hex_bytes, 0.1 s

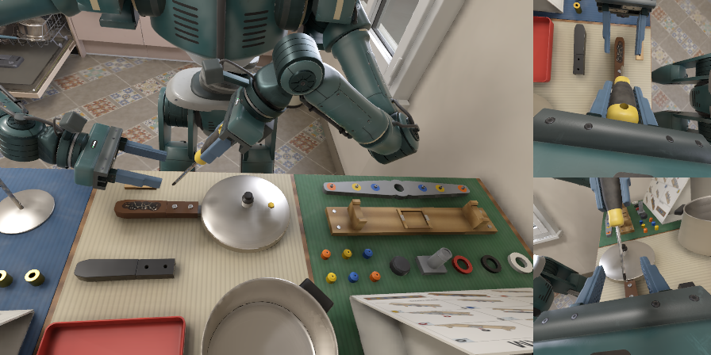R -147 437 380, 95 30 7, 8 0 -100, 56. L -46 371 381, -55 83 3, 10 2 100, 32. Base. Camera 584, 10 75 65, 99 -13 0

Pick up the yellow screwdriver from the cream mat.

7218057F57FB73C7F27D38327D881A78D724912FEF800800800
